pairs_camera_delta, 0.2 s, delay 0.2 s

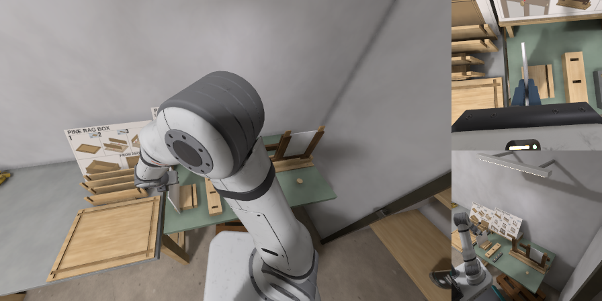R -247 141 668, -5 30 95, 98 -17 11, 6. Base. Camera 766, 0 -68 -73

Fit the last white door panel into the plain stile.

position x=+3 y=-21 z=-22 rotation rx=+0.0 ry=+0.3 rz=+0.7 grip=-6
